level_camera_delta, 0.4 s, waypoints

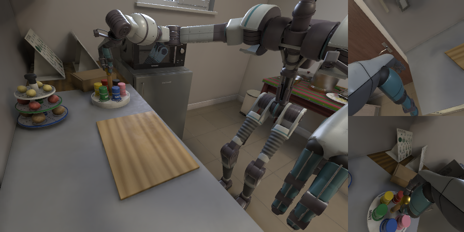R -326 301 904, -1 100 -1, -65 1 76, 29, tips 21 32 153, 30 82 154, 6 82 154. L 246 233 184, 0 100 0, 79 0 62, 119, tips 22 14 152, 30 -130 154, 6 -130 154. Base. Camera 1311, 5 53 85, 100 -10 0

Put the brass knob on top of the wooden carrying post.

R501501501501503499503t502498500i500501500m500501500 L500499501500500500500 B500500500
